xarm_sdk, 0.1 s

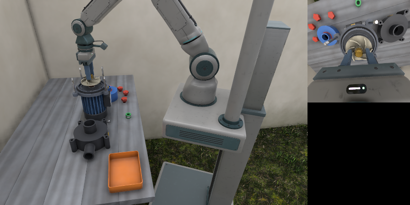R 583 41 998, 0 0 -100, -29 96 0, 42. Base. Camera 30 814 1401, 24 -82 -52, -96 -29 2
arm.set_servo_cartesian([582.7, 40.8, 998.5, 179.8, -0.2, -163.3])
arm.set_gripper_position(323)
base.move(0.0, 0.0, 0.0)

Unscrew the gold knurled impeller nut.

arm.set_servo_cartesian([584.4, 40.4, 998.3, 179.8, -0.2, -163.3])
arm.set_gripper_position(114)
base.move(0.1, 0.0, 0.0)
